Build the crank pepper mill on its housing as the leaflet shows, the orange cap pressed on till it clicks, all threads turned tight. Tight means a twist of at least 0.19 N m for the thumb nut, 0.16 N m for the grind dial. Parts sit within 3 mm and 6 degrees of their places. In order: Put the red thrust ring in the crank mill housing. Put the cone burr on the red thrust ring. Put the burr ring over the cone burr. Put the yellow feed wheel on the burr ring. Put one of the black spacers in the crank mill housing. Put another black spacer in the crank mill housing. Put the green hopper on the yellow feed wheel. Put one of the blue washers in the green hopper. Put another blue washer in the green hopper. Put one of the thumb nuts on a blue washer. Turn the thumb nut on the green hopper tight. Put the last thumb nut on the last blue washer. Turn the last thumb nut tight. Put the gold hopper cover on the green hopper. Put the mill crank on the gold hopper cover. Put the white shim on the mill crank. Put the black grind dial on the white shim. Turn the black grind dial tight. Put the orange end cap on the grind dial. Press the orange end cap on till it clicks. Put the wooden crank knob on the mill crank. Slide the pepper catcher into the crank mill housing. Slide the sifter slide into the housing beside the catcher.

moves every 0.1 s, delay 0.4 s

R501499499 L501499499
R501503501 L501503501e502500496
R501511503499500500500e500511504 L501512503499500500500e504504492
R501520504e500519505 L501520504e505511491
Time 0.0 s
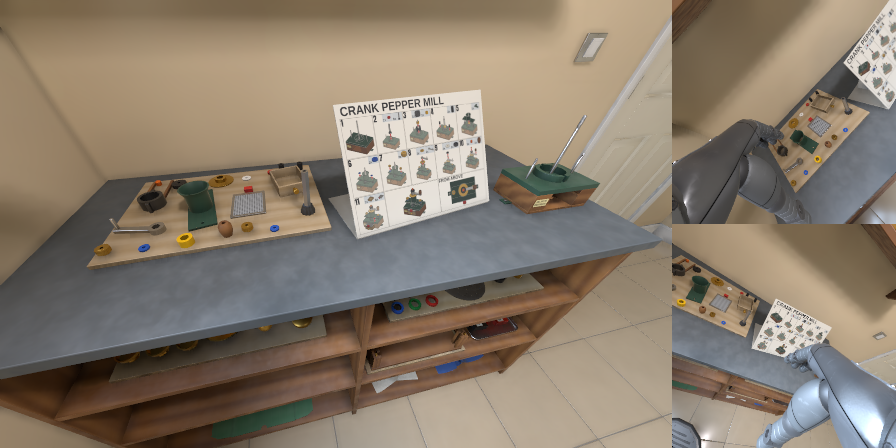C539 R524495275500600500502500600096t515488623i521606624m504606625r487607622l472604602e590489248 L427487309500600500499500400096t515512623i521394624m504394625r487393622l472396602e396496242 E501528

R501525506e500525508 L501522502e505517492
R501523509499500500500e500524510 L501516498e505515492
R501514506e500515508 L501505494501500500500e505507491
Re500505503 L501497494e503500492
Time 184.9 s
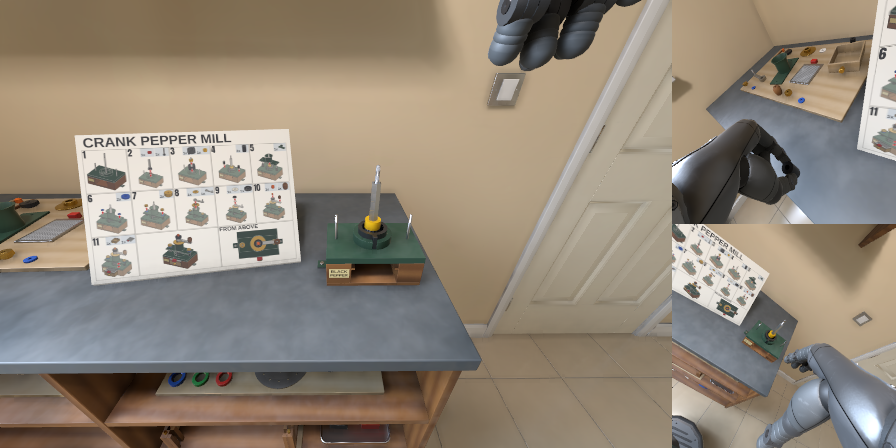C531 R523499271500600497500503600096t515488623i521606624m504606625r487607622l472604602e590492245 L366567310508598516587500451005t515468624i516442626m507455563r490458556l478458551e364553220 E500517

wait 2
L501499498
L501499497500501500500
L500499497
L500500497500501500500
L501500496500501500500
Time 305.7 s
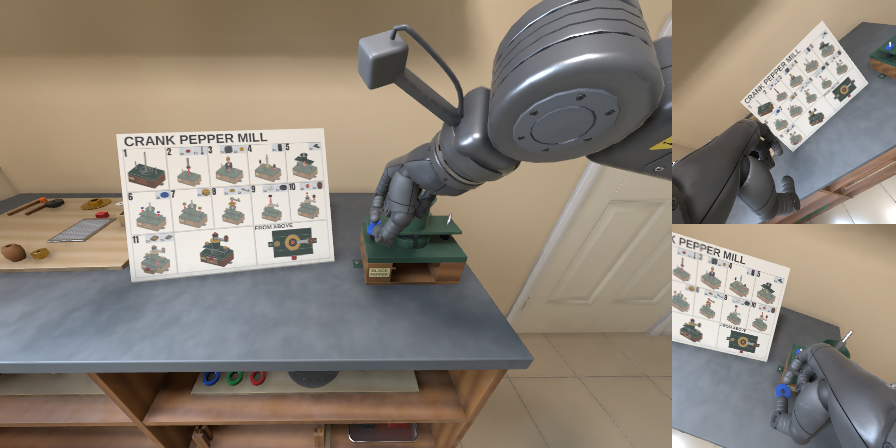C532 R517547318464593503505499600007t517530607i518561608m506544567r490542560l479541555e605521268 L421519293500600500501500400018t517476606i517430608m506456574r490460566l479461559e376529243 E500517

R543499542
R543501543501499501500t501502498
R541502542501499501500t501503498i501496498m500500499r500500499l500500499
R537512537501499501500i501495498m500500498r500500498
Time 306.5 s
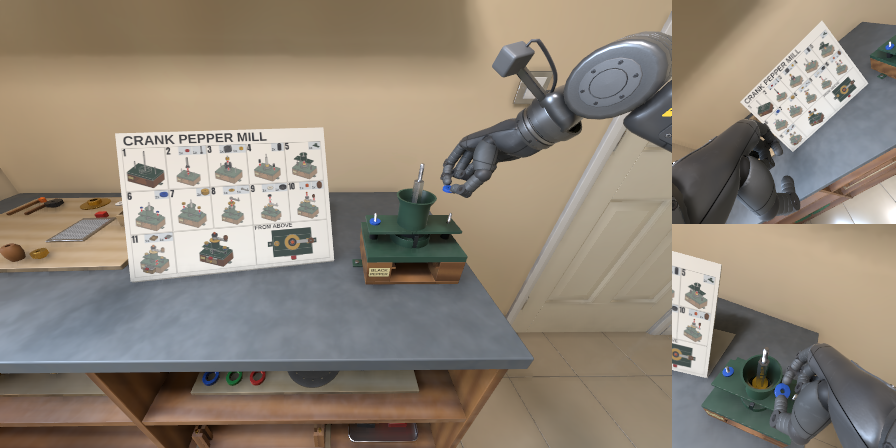C532 R552547350460592501500499600007t518530607i518561608m506544567r490542560l479541554e615535266 L421519293500600500501500400018t517476606i517430608m506456574r490460566l479461559e376529243 E500517

R499506498t500502498i500496498
Rt500501498i500497498m500500502r500499501l500500501
Rr500499502
Rm500500502l501500502
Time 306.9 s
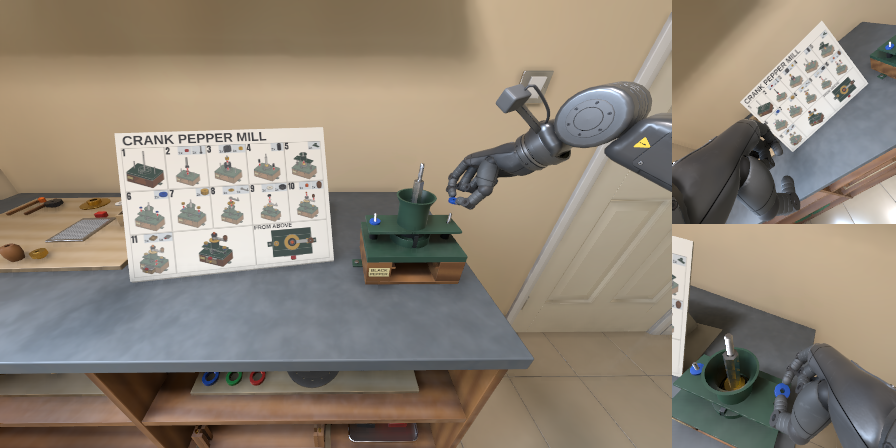C532 R559558356460592501499499600007t518530607i519561608m506544565r490542558l478541553e616540267 L421519293500600500501500400018t517476606i517430608m506456574r490460566l479461559e375529243 E500517

Rt499501499m500500502
hold
R500501499
R500503499500499501500
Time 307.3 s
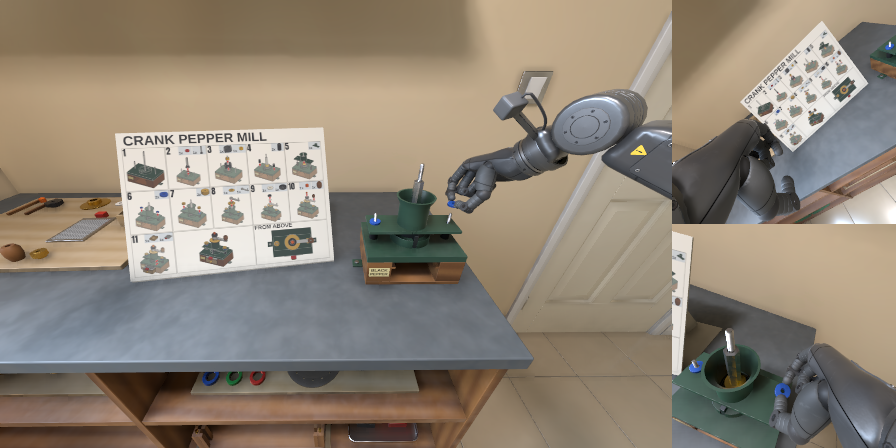C532 R559559356460592501500498600007t518530606i518561608m506544566r490541559l478541553e617541267 L421519293500600500501500400018t517476606i517430608m506456574r490460566l479461559e376529243 E500517

R501505499
R501505499501500502500
R501505499501500502500
R501505499
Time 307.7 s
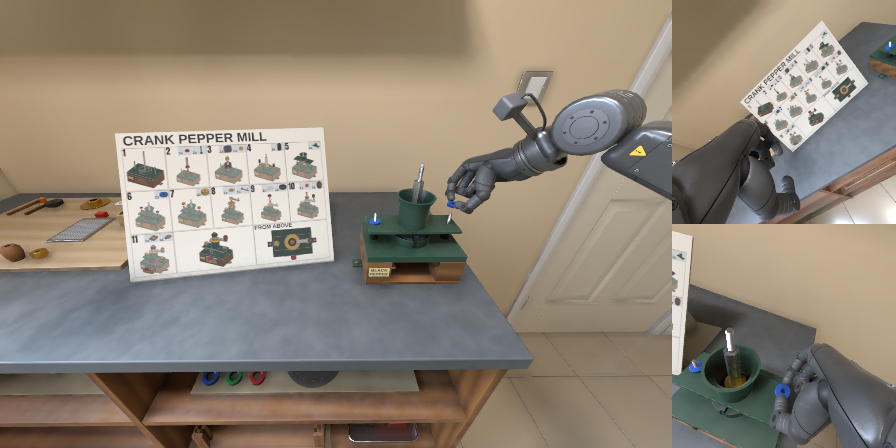C532 R558559356459591501499499600007t518530607i518561608m506544568r490541560l479541554e617542267 L421519293500600500501500400018t517476606i517430608m506456574r490460566l479461559e376529243 E500517

R500504499500500501500
R500503499
R500503499
R500503499
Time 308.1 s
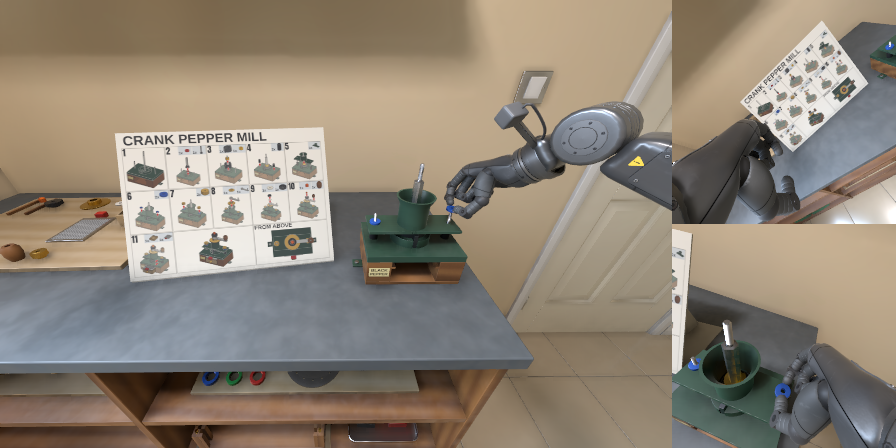C532 R559561356458591502499498600007t518530607i518561608m506544568r490541560l479541554e618543266 L421519293500600500501500400018t517476606i517430608m506456574r490460566l479461559e376529243 E500517

R500504499
R500504499
R500505499e500499500
R500505499
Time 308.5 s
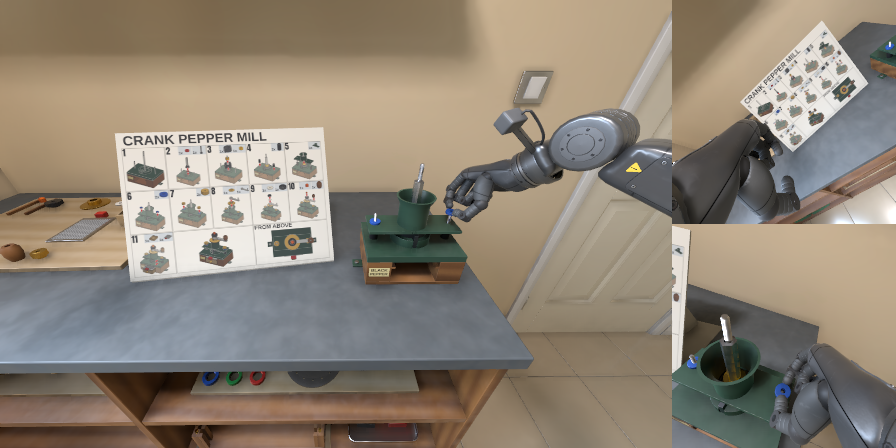C532 R559563356457590501499498600007t518530607i518561608m506544568r490541560l479541554e618544266 L421519293500600500501500400018t517476606i517430608m506456574r490460566l479461559e376529243 E500517

R501504499
R501505499
R500505499
R500505499
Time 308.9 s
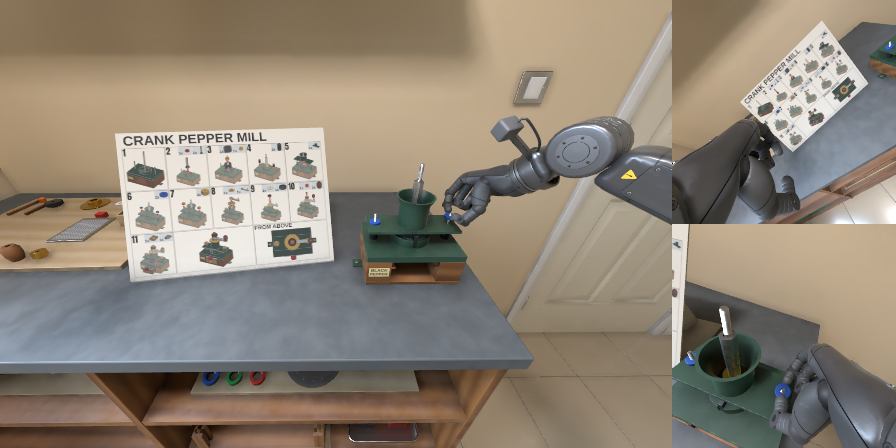C532 R558566356457590501499498600007t518530607i518561608m506544568r490541560l479541554e619545266 L421519293500600500501500400018t517476606i517430608m506456574r490460566l479461559e375529243 E500517

hold
hold
hold
Ri500498499
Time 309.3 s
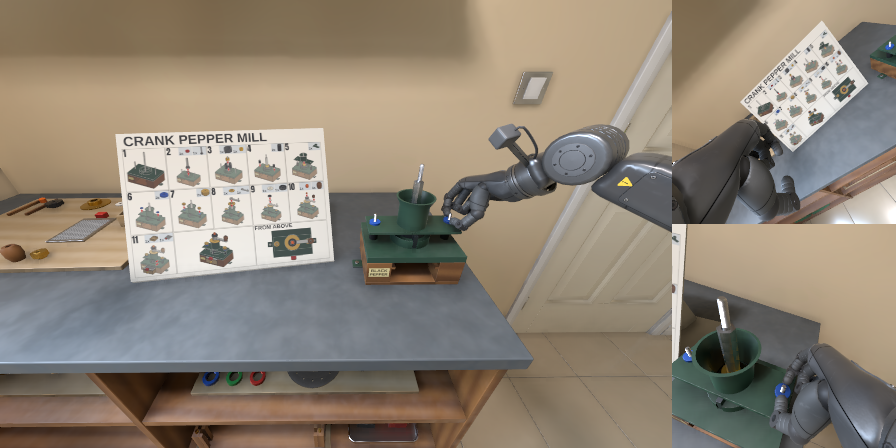C532 R559568356457590501499498600007t518530607i518561608m506544568r490541560l479541554e619545265 L421519293500600500501500400018t517476606i517430608m506456574r490460566l479461559e375529243 E500517

Rt500499500i500499500
Ri500501500
Rt500498500i500502500
Rt500497500i500503500
Rt499494500i499508500m500500502r500500502l500500502
Rt499496500m500499504r500499504l500498503
Rm500499505r500499505l500499504
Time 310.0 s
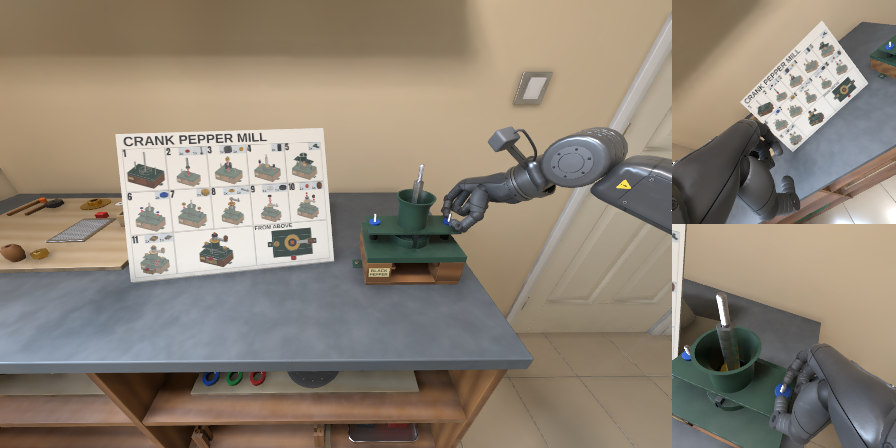C532 R559569356457590501499498600008t518529606i518561608m506544568r490541560l479541554e619546265 L421519293500600500501500400018t517476606i517430608m506456574r490460566l479461559e375529243 E500517

Rr500499503l500499503
Rm500500502r500500502
R500495499
R500487499m500500501r500500501
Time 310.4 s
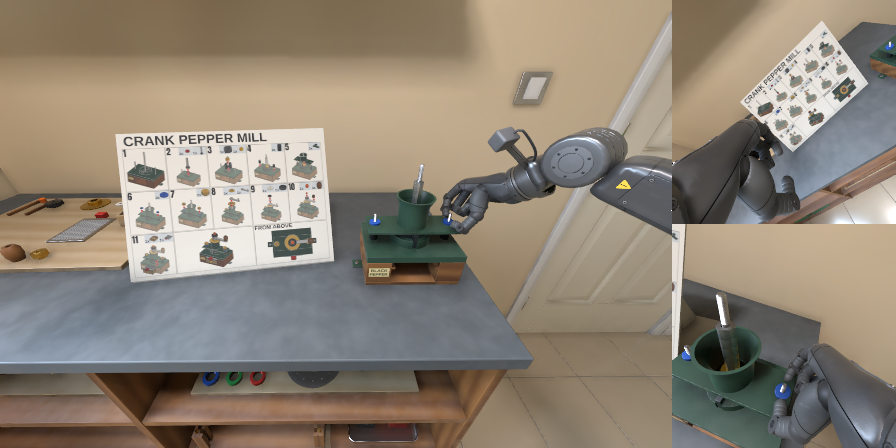C532 R559569356457590501499498600017t517524606i517568608m506544570r490541562l479540556e619546265 L421519293500600500501500400018t517476606i517430608m506456574r490460566l479461559e375529243 E500517

R500479499
R500475499
R500480499
R500488499
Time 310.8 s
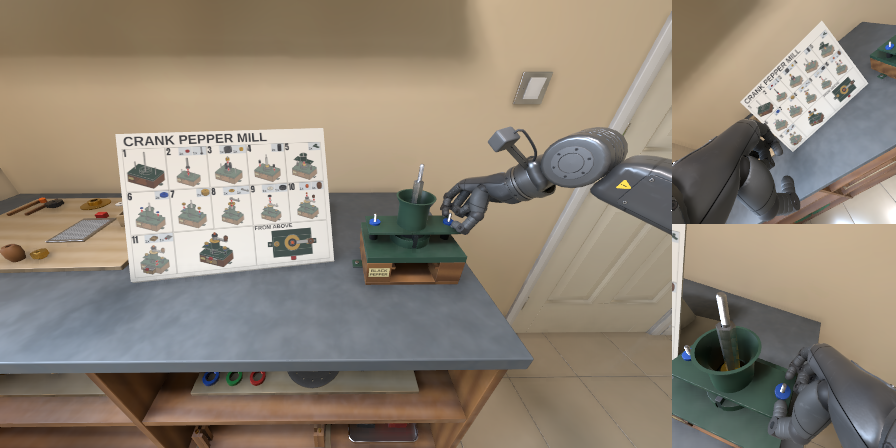C532 R559568356457590501499498600017t517524606i517570608m506543574r490540565l478539559e619545265 L421519293500600500501500400018t517476606i517430608m506456574r490460566l479461559e375529243 E500517

R500496499
hold
hold
hold
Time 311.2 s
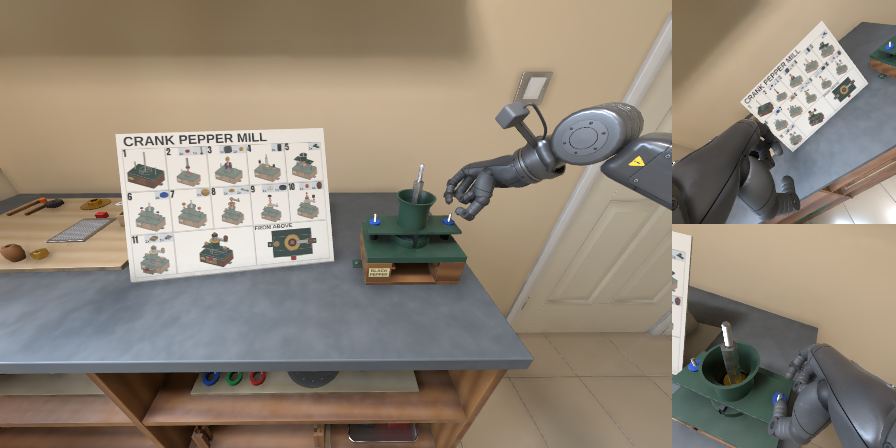C532 R559560356457590502499498600017t517524606i517570608m506543574r490540566l478539559e618543266 L421519293500600500501500400018t517476606i517430608m506456574r490460566l479461559e375529243 E500517

hold
Rt501498504i499503506
Rt501489513i498514514
Rt501476517i498527516
Rt498471513i499530509
Rt500475504
Rt498486499i501509499
